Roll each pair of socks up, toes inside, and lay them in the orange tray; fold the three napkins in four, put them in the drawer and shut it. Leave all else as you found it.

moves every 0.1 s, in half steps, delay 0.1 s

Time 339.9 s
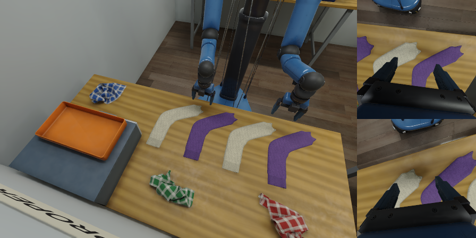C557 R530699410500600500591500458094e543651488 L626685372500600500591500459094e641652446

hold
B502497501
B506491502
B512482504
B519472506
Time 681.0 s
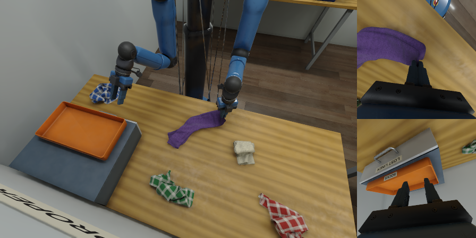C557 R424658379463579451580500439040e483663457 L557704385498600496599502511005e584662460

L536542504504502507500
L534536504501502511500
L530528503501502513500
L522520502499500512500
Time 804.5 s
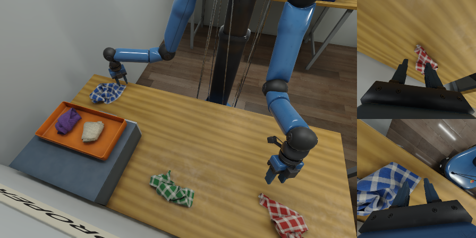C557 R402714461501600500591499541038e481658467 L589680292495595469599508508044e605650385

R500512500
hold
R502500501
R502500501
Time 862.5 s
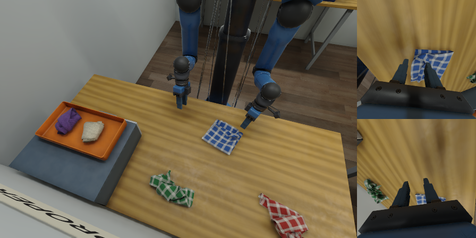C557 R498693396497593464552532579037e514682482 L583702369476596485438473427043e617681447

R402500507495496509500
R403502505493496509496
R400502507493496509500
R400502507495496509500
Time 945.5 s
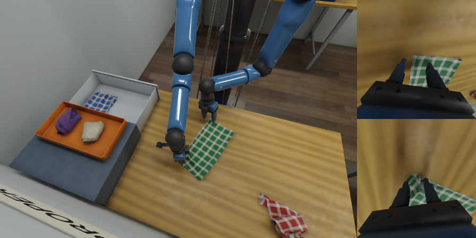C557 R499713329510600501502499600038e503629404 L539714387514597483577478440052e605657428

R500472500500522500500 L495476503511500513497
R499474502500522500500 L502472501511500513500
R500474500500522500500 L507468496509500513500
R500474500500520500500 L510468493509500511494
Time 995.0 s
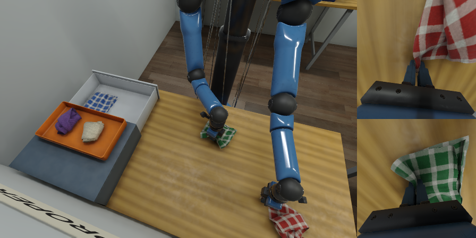C557 R542719359502600501562498578009e521675434 L591720280501600500458500409012e602645358

hold
R500506500 L501510502
hold
R500506500500500500497
hold
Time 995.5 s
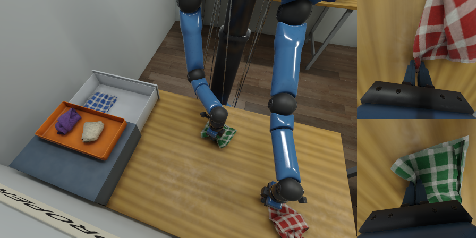C557 R542719359502600501562498578006e521675434 L591720280501600500458500409012e602645358

hold
R500504500 L501508502
R500496500e500492500 L501502502e501494502
R500482500e500476500 L501486502e501480502
R500466500e501462498 L499466502e501466502
R500452500e501456498 L499450502500500500504e501462502
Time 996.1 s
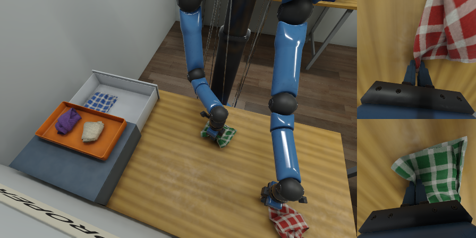C557 R542718359502600502562498578006e521673435 L591719281501600500458501409012e602643358

R499448502500500500500e501456496 L499446502e501462502
R499454502e501458498 L499454502e502460501
R500458500e500458500 L500460500e500460500
R501462498e500460500 L501462498e500460500
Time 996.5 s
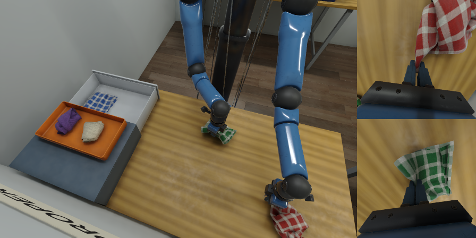C557 R542707359502600502562498578006e521664434 L591708281501600500458501409011e602635358

R501464498e500460500 L501462498e500460500
R500462500e500460500 L500462500e500462500
R499462502e500460500 L499462502e500462500
R499472502e499462502 L499472502e501458498
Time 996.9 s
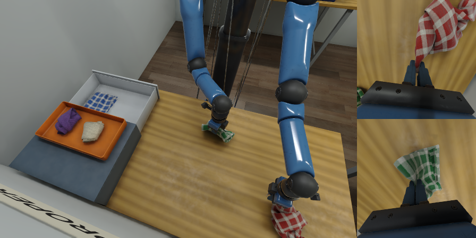C557 R542699359502600502562497578006e521655434 L591700281501600500458501409011e602626358

Re499476502 L500488500e501472498
Le500490500
hold
hold
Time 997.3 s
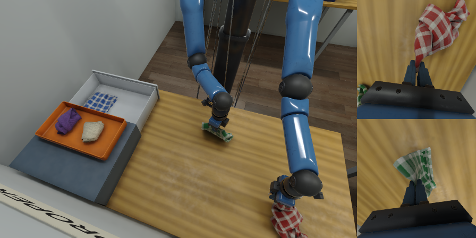C557 R542695359502600502562498578006e521650434 L591696281501600500458501409011e602620358

hold
hold
hold
hold
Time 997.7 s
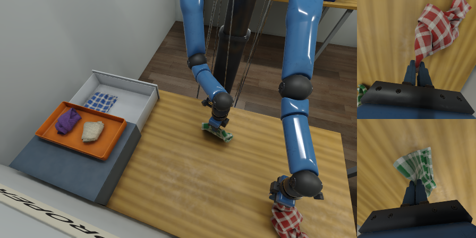C557 R542695359502600502562498578006e521650434 L591696281501600500458501409011e602620358

R498494499 L500496500
R496488499500498500500 L500492500498500501500
R492478500498496499500 L502486501495500503500
R490470499496496501500 L502478501493500502500
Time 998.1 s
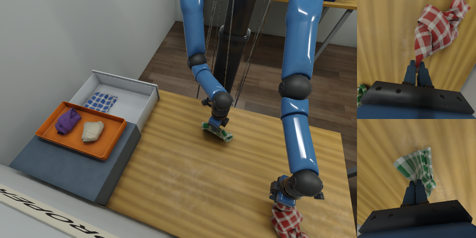C557 R541694359502600502562497579006e521650434 L591695281500600500458500409011e602621359

R484460499487496501500 L502470501491500502500
R478452498480494498500 L502464501491500502500
R470450502477494500500 L504460499491500504500
R465452507479494502500 L504456499489500503500
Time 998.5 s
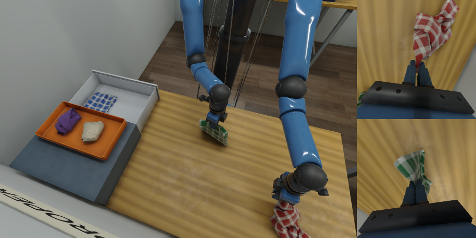C557 R538686359502600493559505581006e519652437 L592689280499600494459494409011e603627364

R455456510480494505500 L504454499487500502500
R446458516481494507500 L504454499487500502500
R440462520483492510500 L502456499488500505500
R435464523485492510500 L502456499488500505500
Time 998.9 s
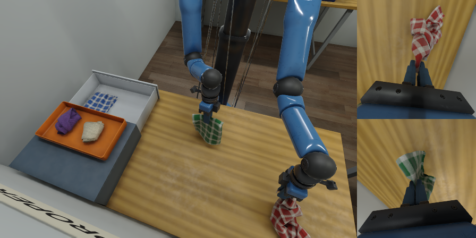C557 R528676361500597477554519582006e516654445 L593680280496599484459484410011e605632368

R433464524487494511500 L501458502489500503500
R433464524487496509500 L496458505489500503500
R433466522489496509500 L493458509488500505500
R435466525489494509500 L491458510488500505500
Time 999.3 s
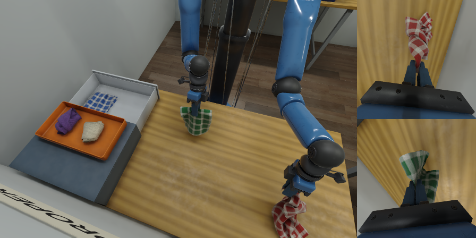C557 R514668366495594466549532581006e513656452 L593670280493597475460475412011e606635371

R434468527491494510500 L490460512491500504500
R433472529493496510500 L487460515491500504500
R433476529493496510500 L485460516490500505500
R432482533495496509500 L485462516490500505500
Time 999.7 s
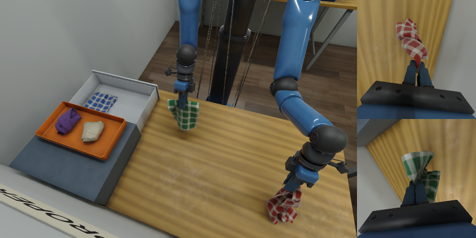C557 R499661372490591459543541581006e511657458 L591661283490594467460466415011e605638375

R431484536497496510500 L485462515491502504500
R433488539499496510500 L485460515491502504500
R433490539499496510500 L485460516488500505500
R431488538499496510500 L487462517488500505500
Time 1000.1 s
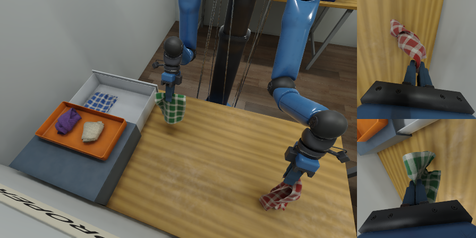C557 R484657379486589457537546581006e510658463 L587652286487591460461458418011e605640378

R433488539499496510500 L487460517491500504500
R433488539500496508500 L485460516491500504500
R433490539500496508500 L485462515490500505500
R432492541500498508500 L485462516490500505500
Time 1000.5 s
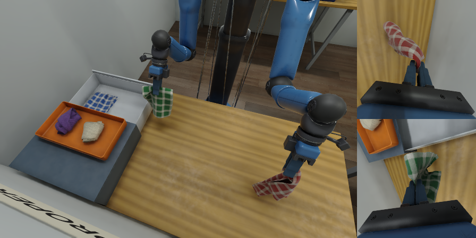C557 R469655388481587455531548582006e509658465 L584644290484587453463450422011e604642380

R435496544500500508500 L484464518490500505500
R437498544502500509500 L482468520492502506500
R439500547504500507500 L479470523494502507500
R440502549506502508500 L478474525494502507500
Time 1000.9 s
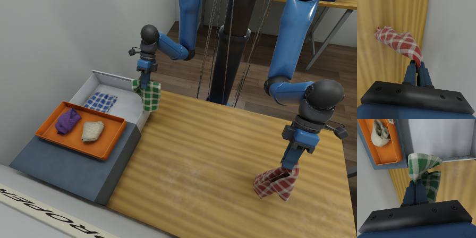C557 R454654397477586455527550582006e508658466 L580636294480582447465443425011e603643382

R439504551506504508500 L476478526496502507500
R439506551506504508500 L473480530496502507500
R446512549507502506500 L473480530496502507504
R454518545505502504500 L473480530496502507500
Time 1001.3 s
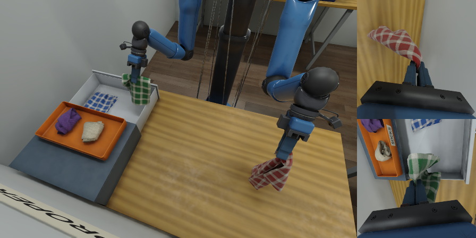C557 R441655408472587459526548584006e506658466 L575631300475579444467439428011e602644384

R463526541504500499500 L475480530498502508500
R472536538505500497500 L475480530498502508500
R482544534506500495500 L472482532495502509500
R487548532506500493500 L473482530495502509500
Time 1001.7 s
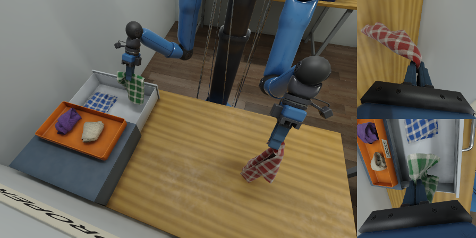C557 R433661417472588462526545585006e506658467 L569627307470576442470435430010e600646387

R490550526504500493500 L473480530498502508500
R494550519504500493500 L473480530498502508500
R498550514502498492500 L473482530496502507500
R499550510502498492500 L473482530496502507500
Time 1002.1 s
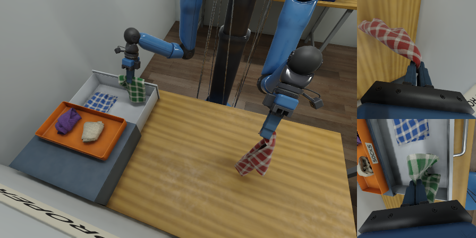C557 R430672423477591465528540587006e509658468 L563623313465572441473431432010e598647390

R499546502502500492500 L475482528496502507500
R499542496504500493500 L478484525498502508500
R497536489504498493500 L482486520498502506500
R493532481505498491500 L485490516499502504500
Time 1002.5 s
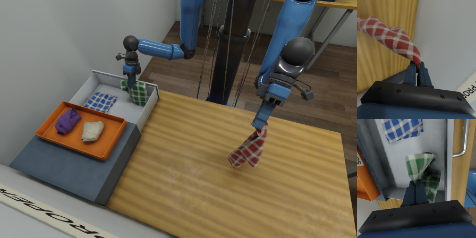C557 R430682424483593467530537588006e510658469 L558619319460569439476428435010e596648392

R491526474505500491500 L490494512499502504500
R490520470504500493500 L494496507
R490518468503498497500
R490516470502498499500
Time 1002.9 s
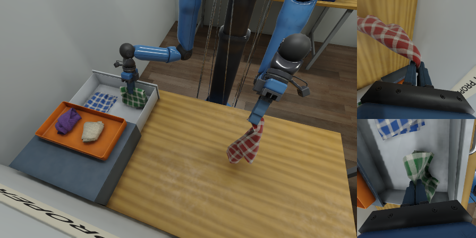C557 R428689418489595470532532589006e505658466 L555617322458567439477427436010e596648393

R492512477
R493508481
R496506486
R496504493
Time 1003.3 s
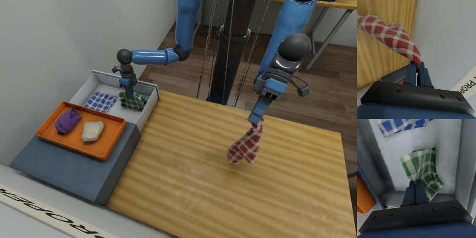C557 R426692413490595471531531590006e501657464 L555617322458567439477427436010e596648393

R499500498
hold
hold
hold
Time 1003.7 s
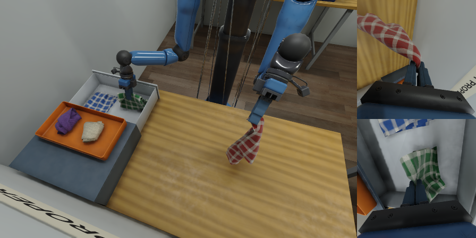C557 R426692412490595471531531590006e501657464 L555617322458567439477427436010e596648393

R500500500
hold
hold
hold
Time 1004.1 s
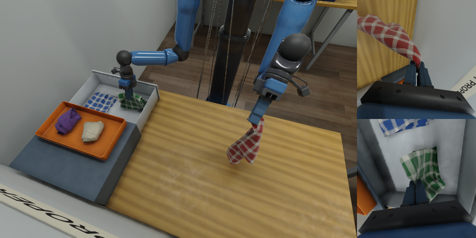C557 R426692412490595471531531590006e501657464 L555617322458567439477427436010e596648393

hold
hold
R499500498
R498504493502500499500
R496508484507500498500
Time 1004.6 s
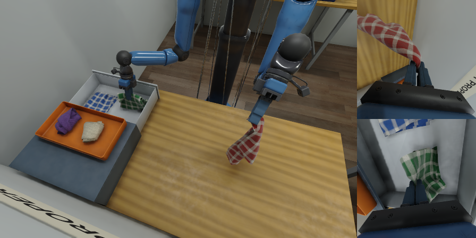C557 R426692411490595471531531590006e500657464 L555617322458567439477427436010e596648393

R492510477509502498500
R489514472509502496500
R490518470509500496500
R490520470507500498500
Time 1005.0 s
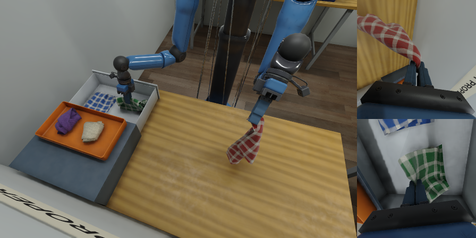C557 R424695406492597477533524591006e496656460 L555617322458567439477427436010e596648393

R490520470504500499500
R489520472502500499500
R491522473
R491524474
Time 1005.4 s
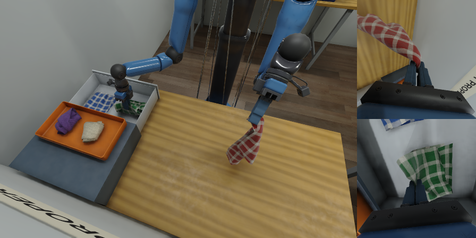C557 R422700399493598481533520592006e491654456 L555617322458567439477427436010e596648393

R492524477
R493524479
R494524484
R495522488
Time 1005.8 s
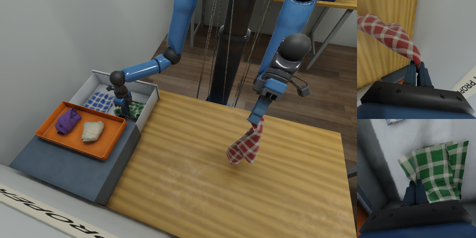C557 R420706394493598481533521592006e489653453 L555617322458567439477427436010e596648393

R495518488
R496512491
R499506496
R501502498
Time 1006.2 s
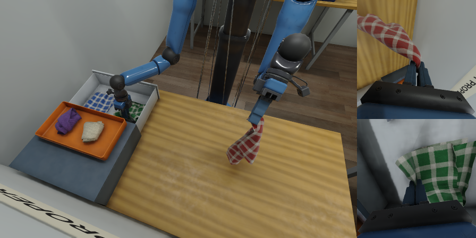C557 R419710392493598480533521592006e487653451 L555617322458567439477427436010e596648393

hold
hold
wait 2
R500502500498500501500
R500504500496500501500
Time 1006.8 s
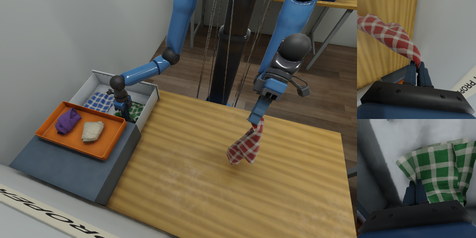C557 R419710392493598480533521592006e487653451 L555617322458567439477427436010e596648393

R499504502493500502500
R500506500491500504506
R500506500491500504500
R500504500493500502512
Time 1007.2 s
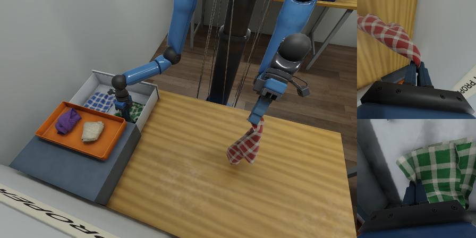C557 R419711392491596475532527591006e489653453 L555617322458567439477427436010e596648393

R499502498
R497500495500500500509
R497498495
R497496495500500500508
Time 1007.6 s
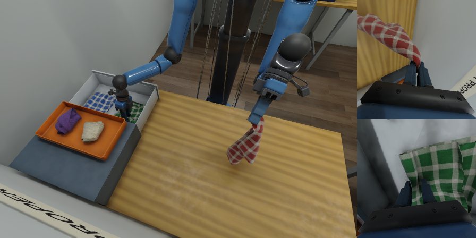C557 R418711391490596473532529590027e489654454 L555617322458567439477427436010e596648393

R498496493
R500494494500500500507
R499492496
R499488498
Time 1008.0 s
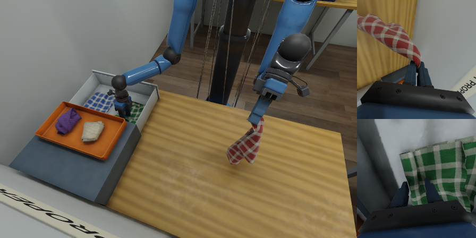C557 R418710390490596473532529590043e489653453 L555617322458567439477427436010e596648393

R498480501
R498470508
R498464514
R501462519
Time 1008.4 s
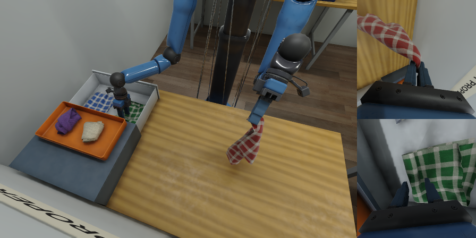C557 R418705391490596473532529590043e488653453 L555617322458567439477427436010e596648393

R501464525504500499500
R499466531507500498500
R498468537507500496500
R499470541509498496497
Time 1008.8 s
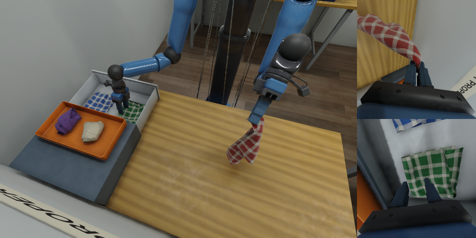C557 R418698397491597476532526591043e489654454 L555617322458567439477427436010e596648393

R500472542509498496500
R502474538509500496500
R500482529507500498500
R499488516504500499500
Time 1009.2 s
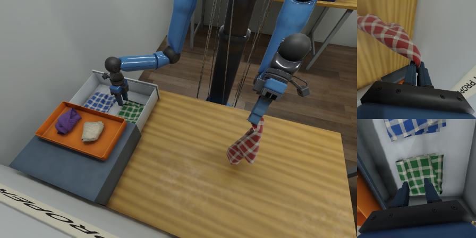C557 R417692405494598482532519593040e488654455 L555617322458567439477427436010e596648393

R500494508
hold
hold
hold
R499506504502500499500
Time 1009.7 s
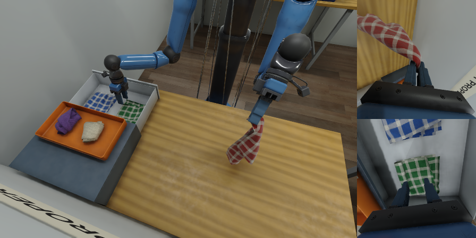C557 R417691407494598483532518593040e488653455 L555617322458567439477427436010e596648393

R498514508502500499496
R496526515504500499500
R491538523507500498494
R490546526507500496495
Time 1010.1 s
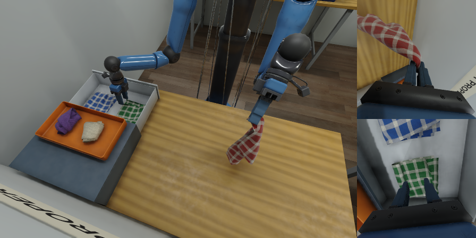C557 R417694408495599485533515593036e488654456 L555617322458567439477427436010e596648393

R490550526507500496495
R491548523507500498500
R493540519
R496534513502500501500
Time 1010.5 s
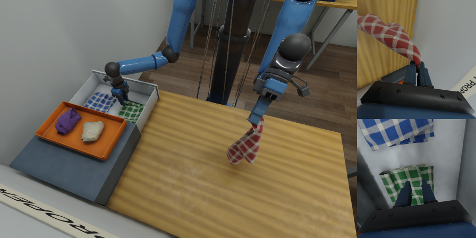C557 R415705414498600491533509594029e487653456 L555617322458567439477427436010e596648393

R498530506502500501500
R499526504
R499520502
R499514502
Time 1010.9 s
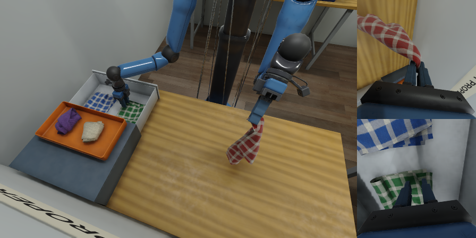C557 R414712416498600492533508594029e486653457 L555617322458567439477427436010e596648393

R501508502
R499504502
R500500500
hold
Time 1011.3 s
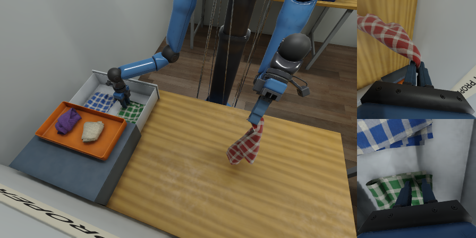C557 R414714416498600492533508594029e487653457 L555617322458567439477427436010e596648393

hold
R500500500500500500494
R500502500
hold
hold
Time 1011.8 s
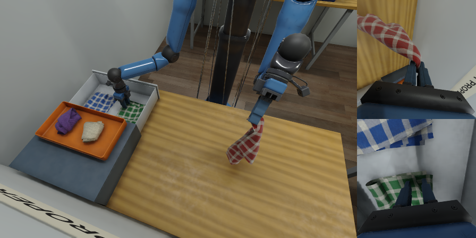C557 R414714416498600492533508594025e487653457 L555617322458567439477427436010e596648393

R500500500500500500494
hold
hold
R500500500500500500494
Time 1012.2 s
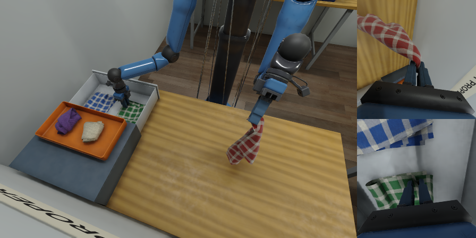C557 R414714416498600492533508594016e486653457 L555617322458567439477427436010e596648393

hold
R500498500500500500497
hold
R502500501500500500497
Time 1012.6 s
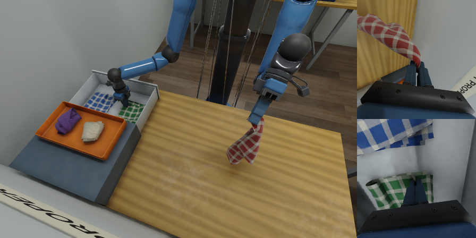C557 R414714416498600492533508594005e486653457 L555617322458567439477427436010e596648393

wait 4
R499498502500500500504
hold
R500500500
hold
hold
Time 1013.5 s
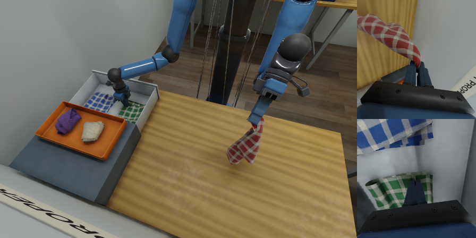C557 R414714416498600492533508594002e487653457 L555617322458567439477427436010e596648393

hold
R499496502
R501494504
R503490505
R502486507
